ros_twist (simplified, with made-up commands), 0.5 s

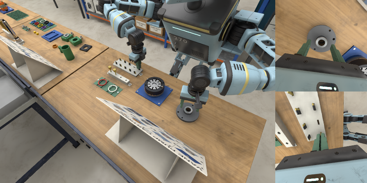R 386 -184 859, 0 0 -100, -100 -1 0, 3. L 486 224 878, 1 0 -100, 33 -94 0, 66. Base. Camera 939 324 1522, -45 -44 -77, -64 77 -7

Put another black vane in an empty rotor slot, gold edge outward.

right_twist: {linear: {x: 0.041, y: 0.070, z: 0.135}, angular: {x: -0.01, y: 0.01, z: 0.68}}
right_gripper: {position: 0.000}
left_twist: {linear: {x: 0.000, y: 0.000, z: 0.000}, angular: {x: 0.00, y: 0.00, z: 0.00}}
left_gripper: {position: 0.066}
cmd_vel: {linear: {x: 0.000, y: 0.000}, angular: {z: 0.000}}
